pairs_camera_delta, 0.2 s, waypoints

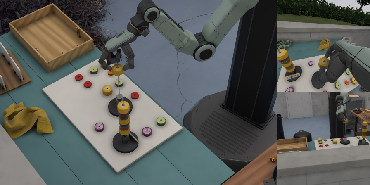R -83 -86 1811, 2 92 39, -100 2 1, 24, tips 22 26 129, 22 85 131, 8 53 80, -14 50 71. Camera 2275, -1 -67 -74

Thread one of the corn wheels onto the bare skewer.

position x=+1 y=+29 z=+32 rotation rx=+0.0 ry=+0.0 rz=+0.1 grip=-15 thumb thumb_x=+0 thumb_y=+2 thumb_z=-1 index index_x=+0 index_y=-4 index_z=-1 middle middle_x=+0 middle_y=+0 middle_z=+0 ring ring_x=+0 ring_y=+0 ring_z=+0
